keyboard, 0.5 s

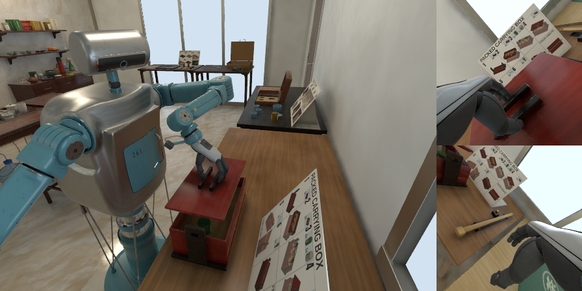R -291 492 86, -1 100 -1, 100 1 -4, 73, tips 15 3 124, 21 90 126, 4 91 125. L -37 457 635, 0 100 0, -95 0 31, 46, tips 15 -17 124, 21 -78 125, 4 -78 125. Base. Camera 664, -1 47 88, 100 3 0

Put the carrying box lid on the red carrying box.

R> x1 L> x15 B 4 -28 1.3
